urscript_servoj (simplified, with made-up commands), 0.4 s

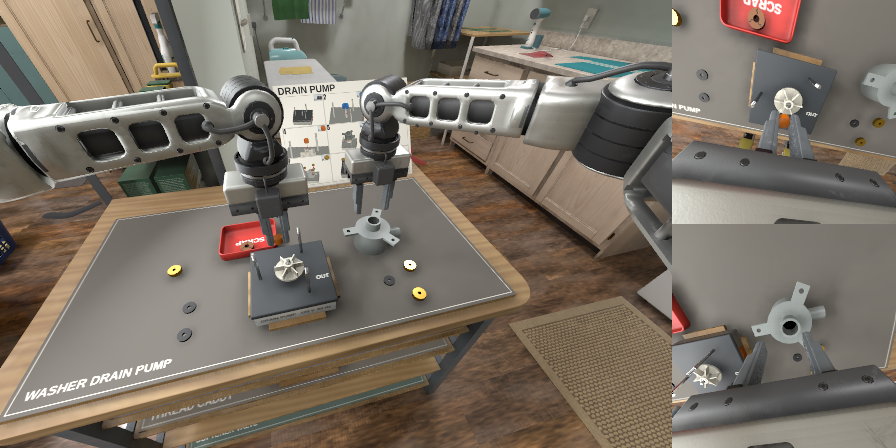R joints 97 30 -102 76 -82 84 -140, 533 -165 133, 0 0 -100, 8 -100 0, 50. L joints 94 18 -91 89 -86 91 -104, 449 27 157, 0 0 -100, 7 -100 0, 15. Torso joints 367. Base. Camera 122 -15 467, 73 -13 -67, -18 -98 0
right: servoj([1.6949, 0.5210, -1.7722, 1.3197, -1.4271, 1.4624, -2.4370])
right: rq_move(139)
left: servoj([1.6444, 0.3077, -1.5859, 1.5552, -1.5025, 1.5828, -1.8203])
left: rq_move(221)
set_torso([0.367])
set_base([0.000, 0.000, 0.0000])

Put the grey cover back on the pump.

right: servoj([1.6552, 0.5297, -1.7849, 1.2933, -1.4524, 1.4261, -2.4695])
left: servoj([1.5789, 0.2822, -1.6262, 1.5448, -1.5628, 1.5178, -1.8046])
left: rq_move(255)
set_base([0.000, 0.000, 0.0001])
